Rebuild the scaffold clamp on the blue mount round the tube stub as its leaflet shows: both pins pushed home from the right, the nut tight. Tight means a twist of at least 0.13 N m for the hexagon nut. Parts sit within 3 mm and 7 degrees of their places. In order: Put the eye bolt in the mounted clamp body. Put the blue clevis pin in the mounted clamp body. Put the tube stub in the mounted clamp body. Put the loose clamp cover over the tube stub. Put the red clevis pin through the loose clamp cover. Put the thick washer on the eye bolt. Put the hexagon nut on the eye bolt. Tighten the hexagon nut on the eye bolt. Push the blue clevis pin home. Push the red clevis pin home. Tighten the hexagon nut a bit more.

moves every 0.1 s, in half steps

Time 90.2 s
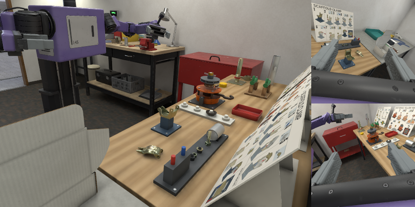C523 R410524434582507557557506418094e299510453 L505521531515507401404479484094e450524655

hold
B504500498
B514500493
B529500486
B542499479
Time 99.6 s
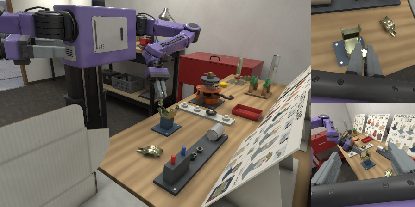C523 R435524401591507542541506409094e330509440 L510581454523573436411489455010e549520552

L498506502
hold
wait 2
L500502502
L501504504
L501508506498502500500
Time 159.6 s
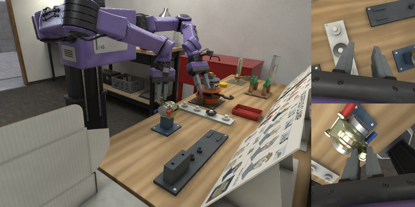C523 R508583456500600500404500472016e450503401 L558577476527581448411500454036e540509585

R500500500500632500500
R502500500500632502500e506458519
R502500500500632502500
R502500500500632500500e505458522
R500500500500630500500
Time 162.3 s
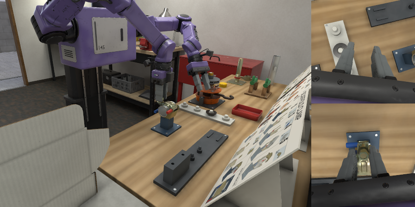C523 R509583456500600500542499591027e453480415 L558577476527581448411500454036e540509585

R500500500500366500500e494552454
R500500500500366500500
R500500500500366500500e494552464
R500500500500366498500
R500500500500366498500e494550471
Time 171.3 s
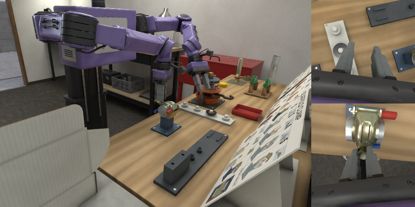C523 R509583456500600500454500411016e449511399 L558577476527581448411500454036e540509585

R500500500500636500500e504460507
R500500500500636500500
R500500500500634500500e507462513
R502500500500634500500
R502500500500634500500e505460515
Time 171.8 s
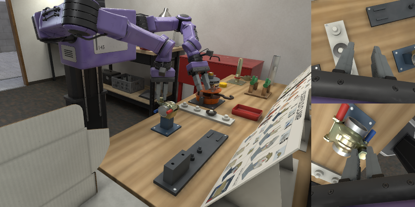C523 R508583456500600500400500496016e450501401 L558577476527581448411500454036e540509585

R502500500500634500500
R500500500500634500500e507458521
R500500500500634500500
R500500500500634500500e505456525
R500500500500634500500
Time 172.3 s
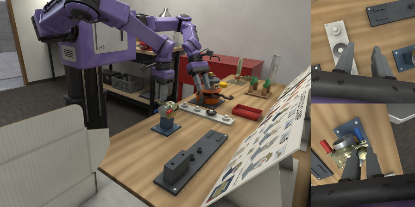C523 R509583456500600500447500585016e451491406 L558577476527581448411500454036e540509585

R500500500500634500500e504456530
R500500500500634500500
R500500500500634500500e506456538
R500500500500634500500
R500500500500634500500
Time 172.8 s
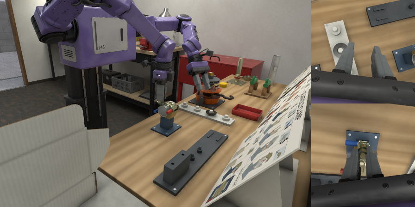C523 R509583456500600500537500593016e453481415 L558577476527581448411500454036e540509585

R500500500500632500500e505456550
R500500500500612500500
R500500500500586500500
R500500500500550500500
hold
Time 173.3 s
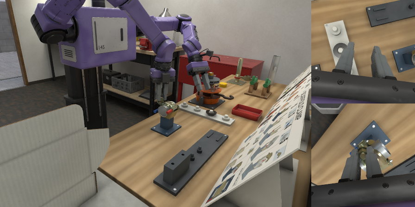C523 R509583456500600500596500529016e454473424 L558577476527581448411500454036e540509585

hold
hold
R500500500500498500511
R500500500500490500500
R500500500500452500500
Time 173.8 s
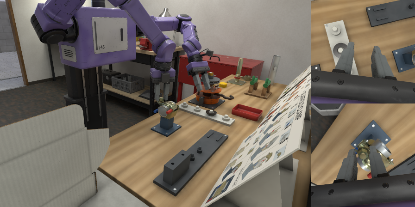C523 R509583456500600500596500528027e454473425 L558577476527581448411500454036e540509585

R500498500500410500500e495530456
R500498498500380500500
R500500498500368500500e494550442
R500500498500366500500
R500500500500366500500e493552450
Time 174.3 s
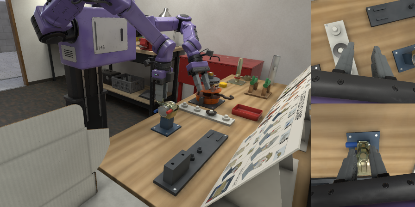C523 R509583456500600500541500591027e452481414 L558577476527581448411500454036e540509585

R500500500500366500500
R500500500500366500500e494550460
R500500500500366500500
R500500500500366500500e493550469
R500500500502366498500
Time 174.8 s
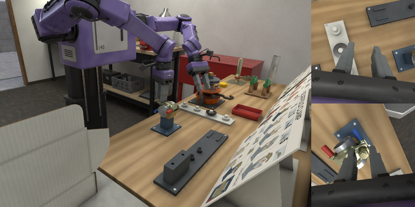C523 R509583456500600500442500581027e451492406 L559577476527581448411500454036e540509585

R500500500502366498500e493548475
R500500500500366498500e493546479
R500500502500366500500
R500500500500366500500e497546486
R500500500500366500500
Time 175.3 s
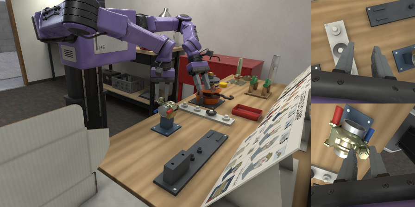C523 R509583456500600501400500490027e450502401 L558577476527581448411500454036e540509585

R500500500500366498500e496546489
R500500500500366498500
R498500500500366498500e494542491
R500500500500366498500e494544491
R500500500500366500500
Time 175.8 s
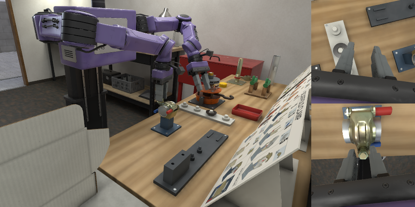C523 R509583456500600500459500409027e449512399 L558577476527581448411500454036e540509585

R500500500500366500500e495542497
R500500500500366500500
R500500500500370498500e493540497
R500500500500390498500
R498500500500416500473
